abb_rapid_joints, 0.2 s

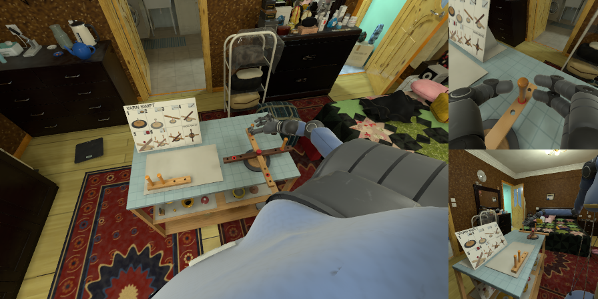R joints -23 40 25 104 -40 -10 135, 654 -630 167, 83 19 -52, 21 -98 -3, 34, tips 0 -29 159, 15 28 161, -15 28 160. Torso joints 873. Base. Head -34 52. Camera 114 -52 941, 50 -34 -80, -56 -83 0
MoveAbsJ [-23.3,40.5,25.4,104.1,-40.0,-10.2,134.8], vmax, fine, tool0;
g_MoveTo 34.3;
Set_thumb [0.0,-29.0,158.8];
Set_index [15.2,27.7,160.8];
Set_middle [-15.2,27.9,160.5];
Set_torso [873.1];
Set_base [0.0,0.0,0.0];
Set_head [-34.3,52.5];

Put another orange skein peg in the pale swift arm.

MoveAbsJ [-25.5,41.5,27.5,109.5,-41.4,-12.0,138.9], vmax, fine, tool0;
g_MoveTo 35.8;
Set_thumb [0.0,-29.7,158.9];
Set_index [15.2,28.4,160.7];
Set_middle [-15.2,28.8,160.4];
Set_torso [871.8];
Set_base [-0.1,-0.1,0.0];
